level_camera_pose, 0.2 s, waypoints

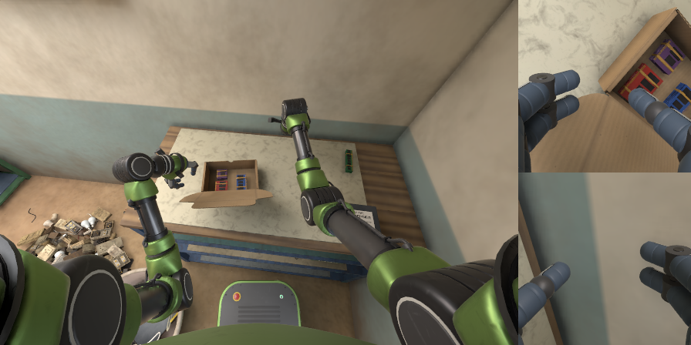R 126 629 729, 4 50 87, 7 -87 49, 57, tips 0 -37 145, 12 37 146, -12 37 146. L -271 628 397, -1 97 26, 77 -16 62, 40, tips 0 29 145, 12 -28 147, -12 -28 147. Base. Head 0 56. Camera 1670, 0 83 56, 100 0 0
R532657432504550587507413549057t500500500i500500500m500500500 L432657349499597526577484562040t500500500i500500500m500500500 B500500500 E500500

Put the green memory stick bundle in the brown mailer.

R548659433497555584469420551058 Lt500499500 E501500
